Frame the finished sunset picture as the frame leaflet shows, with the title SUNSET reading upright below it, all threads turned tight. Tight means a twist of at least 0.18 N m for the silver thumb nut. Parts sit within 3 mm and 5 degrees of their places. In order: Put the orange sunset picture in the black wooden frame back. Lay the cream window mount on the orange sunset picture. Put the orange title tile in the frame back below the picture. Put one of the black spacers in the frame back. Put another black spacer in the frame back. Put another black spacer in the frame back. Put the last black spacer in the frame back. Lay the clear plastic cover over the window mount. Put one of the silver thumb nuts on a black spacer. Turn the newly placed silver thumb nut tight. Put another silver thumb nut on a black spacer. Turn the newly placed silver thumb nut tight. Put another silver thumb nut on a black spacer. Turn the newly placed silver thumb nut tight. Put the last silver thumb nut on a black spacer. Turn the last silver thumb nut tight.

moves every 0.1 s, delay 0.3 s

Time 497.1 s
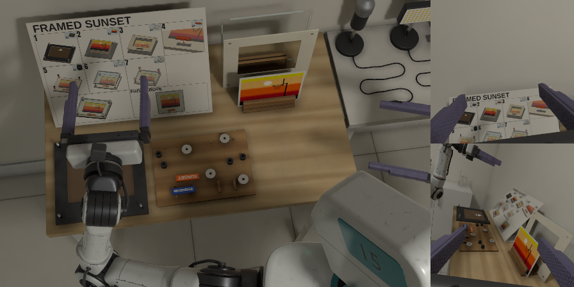C568 R582770365405518527524485596128e679802296 L444736378495513599600493506128e434800298

hold
R500498500 L500498500
R500492500e500492500 L500492500e500492500
R500485500e500484499 L500485500e501485500
R500479500e500479500 L500478500e500479500
R500475500e500477502 L500474500e497474500
R500475500e500477502 L500474500e497474500
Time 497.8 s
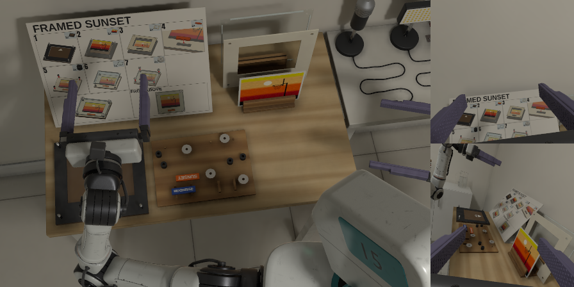C568 R582766365405518527524485596128e679798296 L444733378495513599600493506128e433796298

R500476500e500477501 L500477500e499477500
R500477500e500478500 L500478500e500478500
R500478500e500478500 L500478500e500478500
R500479500e500479500 L500479500e500479500
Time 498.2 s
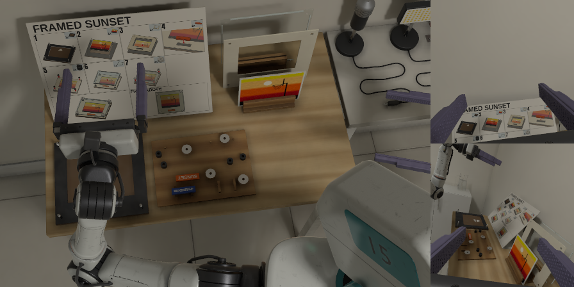C568 R582755365405518527524485596128e679788297 L444722378495513599600493506128e433785298

R500481500e500480499 L500480500e501481500
R500481500e500480499 L500480500e501481500
R500482500e500480498 L500482500e502483500
R500487500e500484497 L500488500e504489500
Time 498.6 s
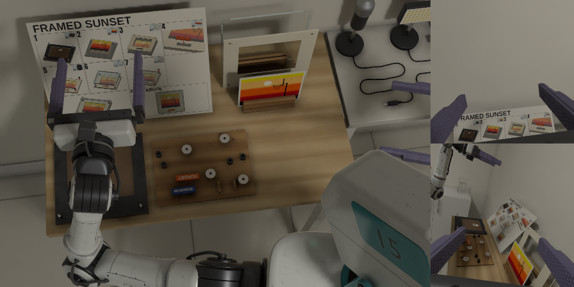C568 R582746365405518526524485596128e679779297 L444712378495513599600493506128e433776298

hold
hold
hold
hold
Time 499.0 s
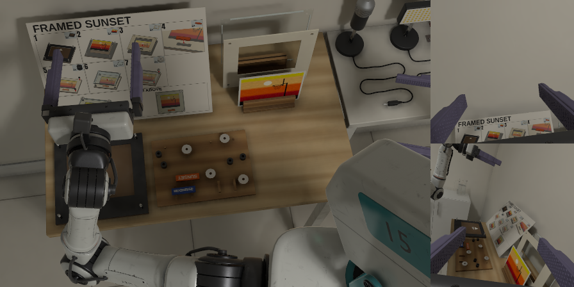C568 R582741365405518527524485596128e679772296 L444707378495513599600493506128e434771298

hold
B500500501
B500500509
B500500522
L499500499 B500500537
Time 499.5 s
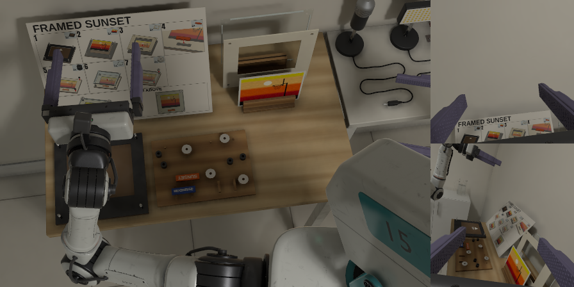C568 R582741365405518526524485596128e679773296 L444707378495513599600493506128e434771298

R499500500 B500500549
L499500499 B500500560
R499500500 B500500567
L499500499 B500500572
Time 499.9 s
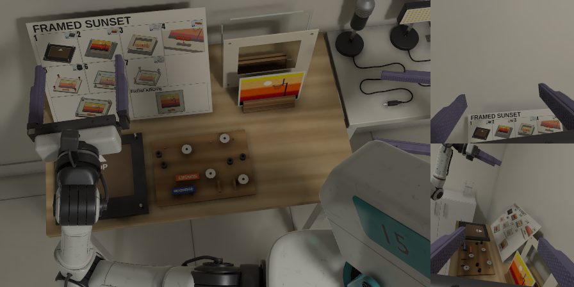C568 R571741367403518517514485598128e675773308 L433707366485513598598493516128e431771285

B500500573
B500500571
B500500565
B500500556
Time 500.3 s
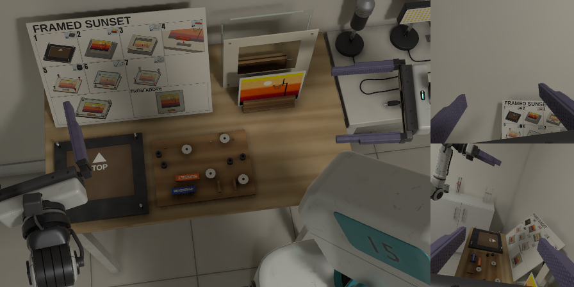C568 R549741368402518496493485599128e663773332 L413707337464513593593493537128e429771258

B500500545
L501499501 B500500533
B500500519
R501500501 L501500502 B502500510
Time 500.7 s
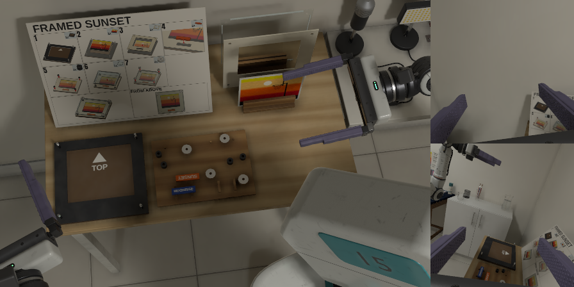C568 R530741365404518479476485596128e649773350 L402707311449513585585493552128e432771235

R502500501 B508500517
R500500501 B517500534
L498501500 B524501550
B527502557
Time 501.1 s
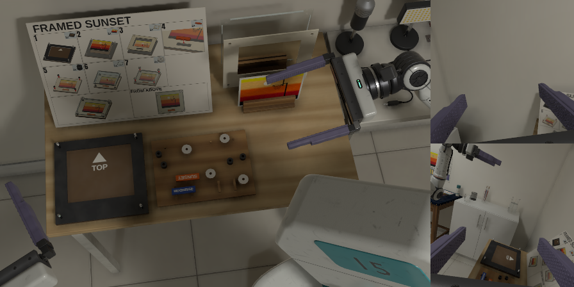C568 R525741364405518474471485594128e644772355 L400707304444513582582493557128e432771230

L499500499 B525502554
B520501542
B511500524
L501499501
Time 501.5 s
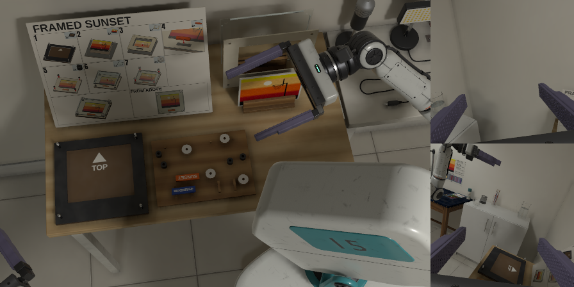C568 R503741367411518459456485589128e622772377 L390707288432513572572493569128e434771220

hold
L501499500
hold
R500501501
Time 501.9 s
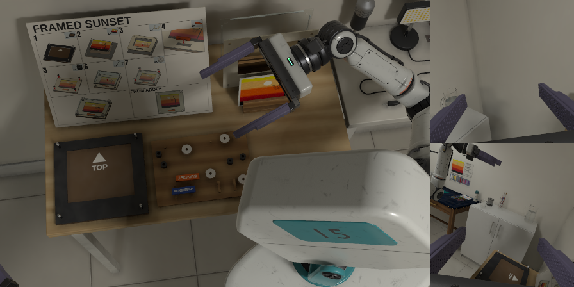C568 R498741367412518455453485587128e616772382 L388707283429513569569493572128e434771217

R501500500
hold
hold
hold
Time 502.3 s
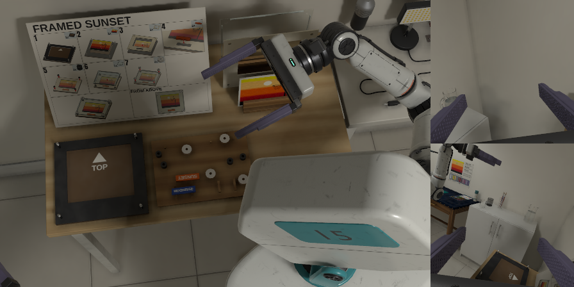C568 R498741367412518455453485587128e617772382 L388707283429513569569493572128e434771217

R503505502498500496489 L501504503499502500500
R506513504495499491460 L502510506498506500500
R512524508489498484460 L503519511496511500500
R518534511485498477460 L504528516494515500500
R524541513484498472460 L506537521493520500500
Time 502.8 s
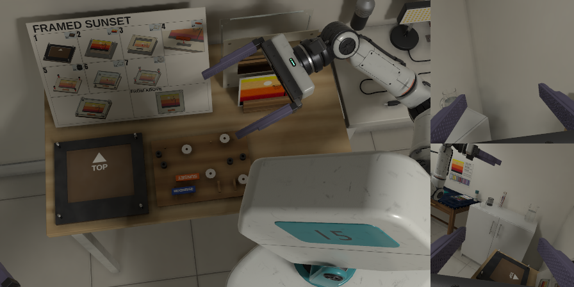C568 R499742368413521455452489587128e617771383 L388708284431514571571494570128e435772218

R529545514484497471460 L508543524491523500500
R533546514486498475466 L509546526490525499500
R535545513489499479500 L509546525490525499500
R537542512493500484500 L510546524491525500500
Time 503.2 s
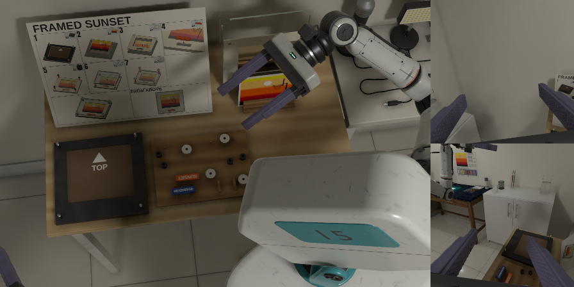C568 R508758373425538446452525584070e620766384 L390721292451521585586500550128e440780221

R537540512496500489500 L509546523491526500500
R538539513499501493500 L509547522490526500500e492494506
R538538514500503496500 L509546521490525500500
R538535516502505500500 L509545520490524500500
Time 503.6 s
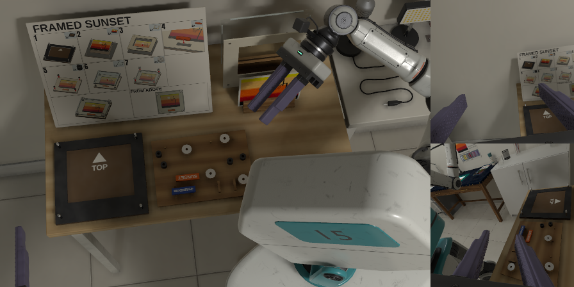C568 R523777378438548438462550578046e628763381 L394742303486533593599504514128e441781221

R538533518505505504500 L508544519491524500500
R537530521507506508500 L507538516492521500500
R535528524507508511500 L506531513493517501500
R532525526508509513500e518478488 L504522508495511501500e490490509
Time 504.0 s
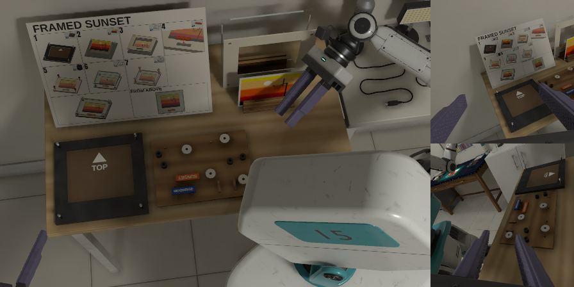C568 R540793385436551442468550580046e642756374 L398762312521547586597503475128e434776226

R529521527509509515500e513502484 L502513505497506500500e494491502
R526517529510510518500e507537473 L501506502498503500500
R525515531511511520500e499557467
R522512533511511521500e489556474 L500501500
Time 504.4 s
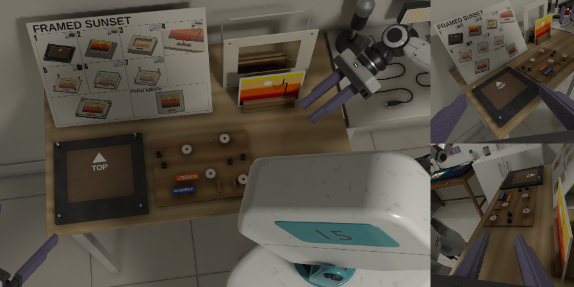C568 R555804396421544457471535589046e650750367 L401774317540554575588500453128e430771230

R518510532510511521500e479552483
R509508526508509519500e475542491
R500506518507507515500e477529498
R493504511504504509500e483517500
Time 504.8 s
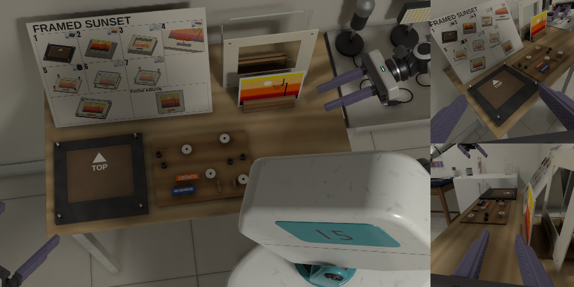C568 R566809410405522477479512597046e646773356 L401775317541555573587500451128e429771230

R490502504502502504500
R493501501
R497500500
hold
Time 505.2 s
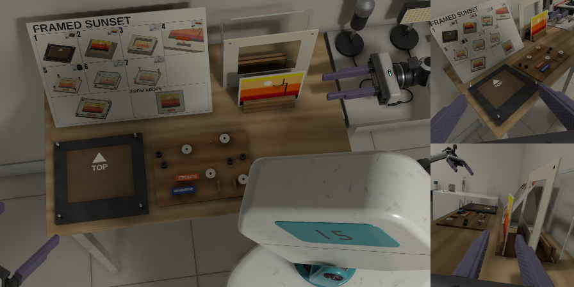C568 R566812417401506487487500599046e639782356 L401775317541555573587500451128e429771230

hold
R495500500
R489501500
R480501500
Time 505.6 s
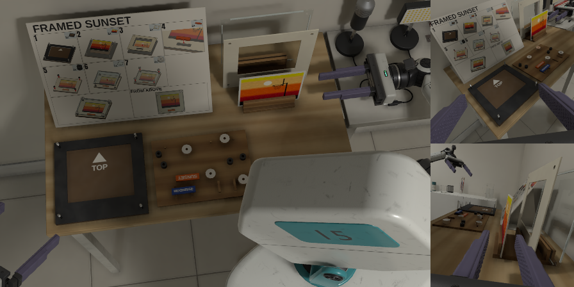C568 R564812417401505487487500599046e639782356 L401775317541555573587500451128e429771230

R474501500500499500500
R472501500
R475500499
R482501498
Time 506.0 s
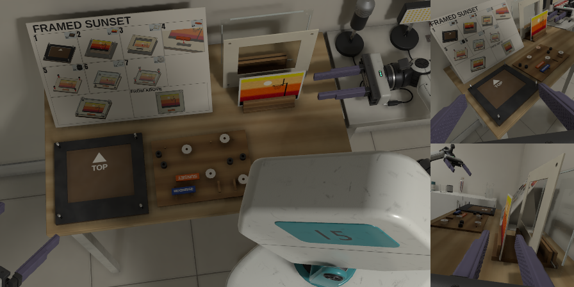C568 R558812417401505487487500599046e636784356 L401775317541555573587500451128e429771230

R490500499500500500460
R496500500500500500460
R499501500500500500460
R500501500500500500460
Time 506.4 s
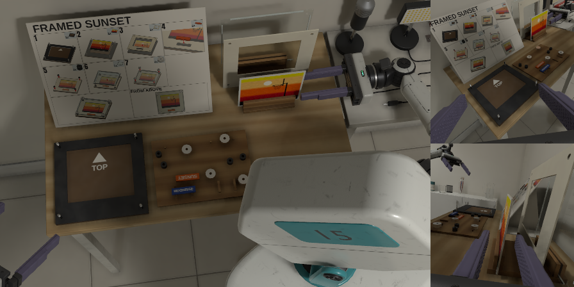C568 R549813417401505486486500599046e633786357 L401775317541555573587500451128e429771230

R500500500500500500477
hold
hold
hold
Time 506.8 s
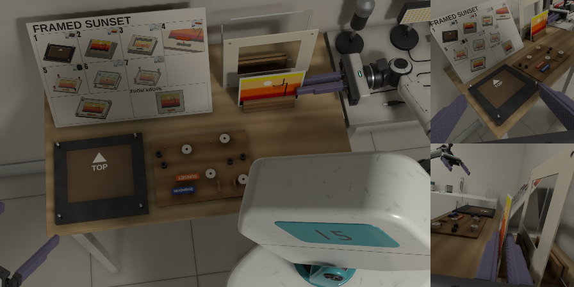C568 R548813417401505486486500599003e633786357 L401775317541555573587500451128e429771230

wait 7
R500496500
R500491500
R500484500
R499476500
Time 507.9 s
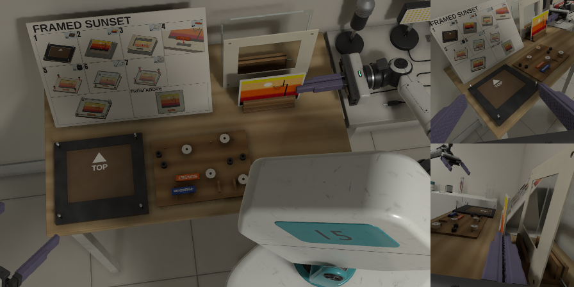C568 R548812417401505486486500599002e633786357 L401775317541555573587500451128e429771230

R497470498504500500500
R492467495510499500500
R483468490520498500500
R475470485530497500500e507495497
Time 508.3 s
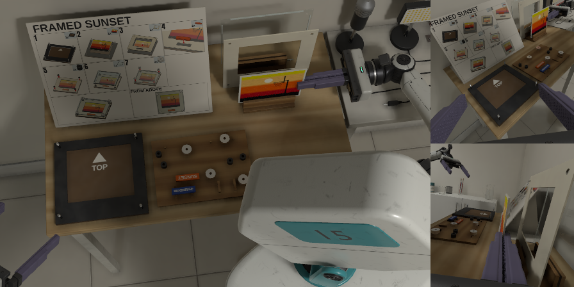C568 R548804417401506486486499599002e638783356 L401775317541555573587500451128e429771230

R467472481539496500500
R462474478546495499500
R460476476548494499500
R459479475548493500500
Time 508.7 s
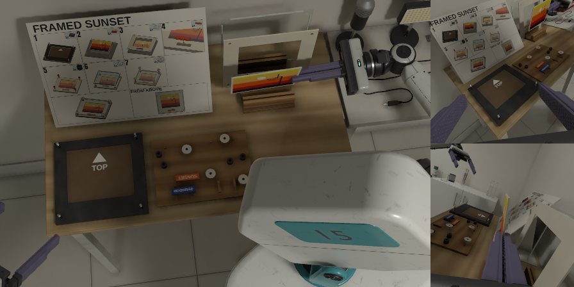C568 R539791412402512486483465592002e641781354 L401775317541555573587500451128e429771230

R458483473547491500500
R457487471546490500500
R457490470545489500500
R457492469544489500500
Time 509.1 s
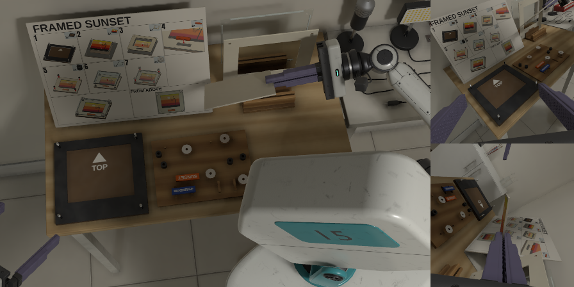C568 R521781401403523490475414544002e638782357 L401775317541555573587500451128e429771230

R457494469544488499500
R456497469544487500500
R456500469544485500500
R456503469544484500500
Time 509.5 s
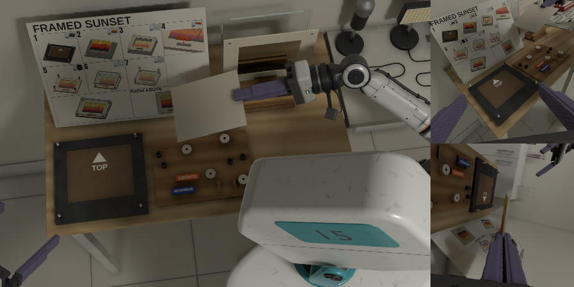C568 R503777388405531492472407476002e629782366 L401775317541555573587500451128e429771230

R455506469544484500500
R455508470544483500500
R455511473545481501500
R456514476546480502500
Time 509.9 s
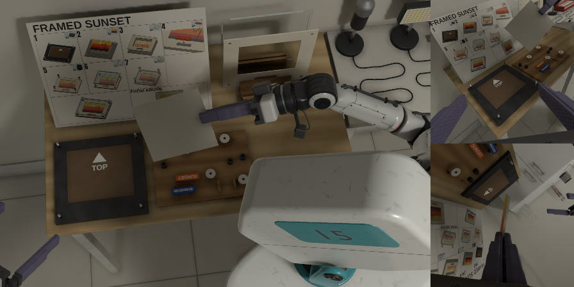C568 R483777374407536494484444419002e611786373 L401775317541555573587500451128e429771230

R456518479546479503500
R457521482547478503500
R459524488548478504500
R462526495548478505500
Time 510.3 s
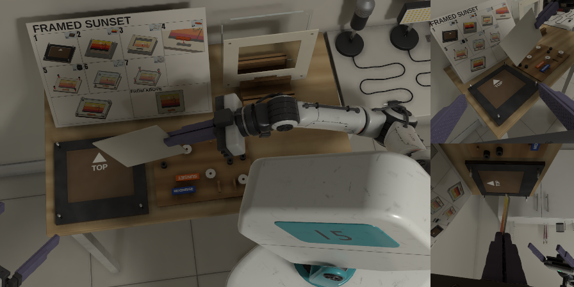C568 R464781363408538492512508401002e593785378 L401775317541555573587500451128e429771230

R466529503548477507500
R470531510546477508500
R475532514541479508500
R480533515535483507500
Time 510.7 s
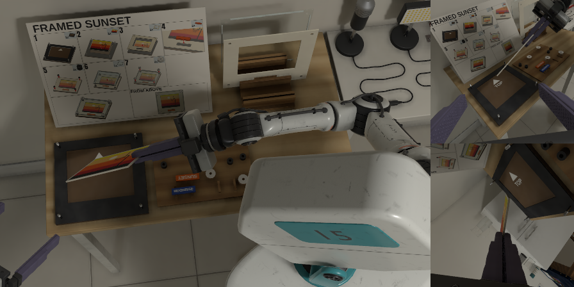C568 R447791358408538489537571439002e579776384 L401775317541555573587500451128e429771230

R487531513526488504500
R493526509516493502500
R497518505507497501500
R499512502
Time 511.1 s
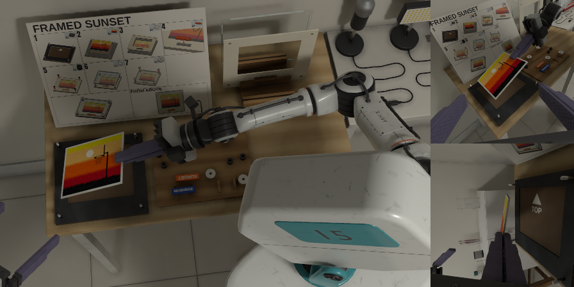C568 R437804363408535482536593499002e570764389 L401775317541555573587500451128e429771230

hold
hold
R500500501
hold
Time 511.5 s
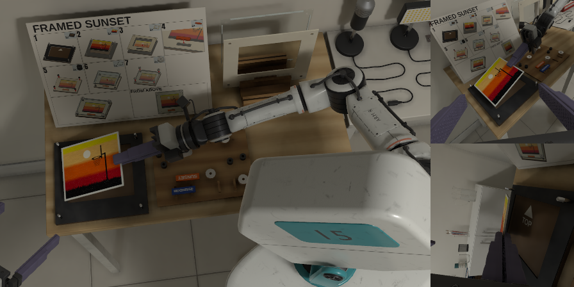C568 R435811364408536482534593510002e568764389 L401775317541555573587500451128e429771230

hold
R500501501
R501503501
R503506501500501501500
R504509502
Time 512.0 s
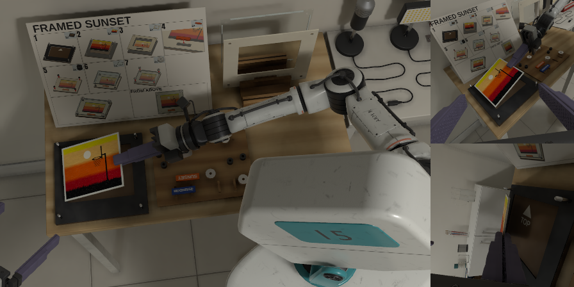C568 R435811365408536482535593510002e568764389 L401775317541555573587500451128e429771230

R504510502500500502500
R502509501500500503500
R501507499
R499503498
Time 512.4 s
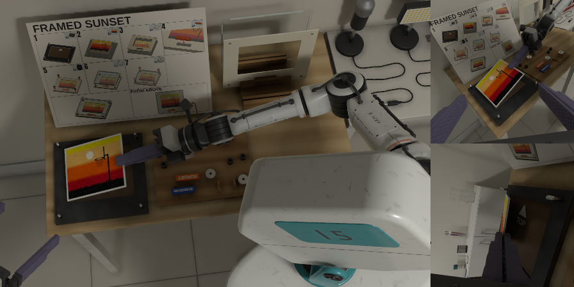C568 R437815365408534483533594510002e569768387 L401775317541555573587500451128e429771230

R499501499499500500500
R499501499498501500500
R500502499497501500500
R500502499497501500500
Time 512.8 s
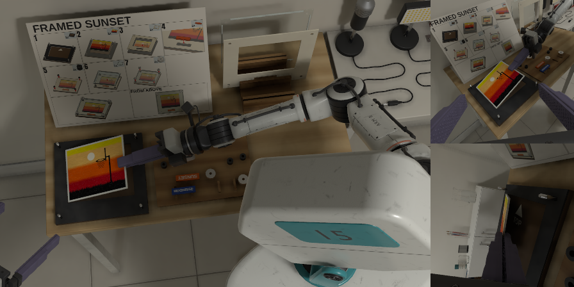C568 R437817365407533483532594509002e570770386 L401775317541555573587500451128e429771230

R500501500
R500500501499500500500
hold
R500500500
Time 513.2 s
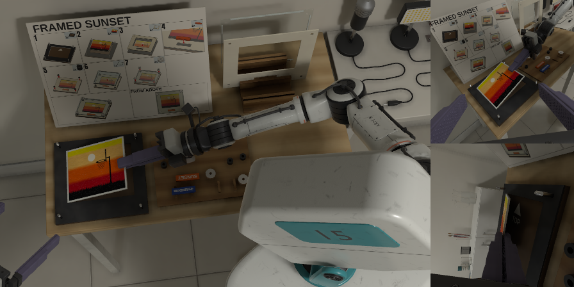C568 R437817365407532483532595505002e570771386 L401775317541555573587500451128e429771230

hold
hold
R500500500499500500528
hold
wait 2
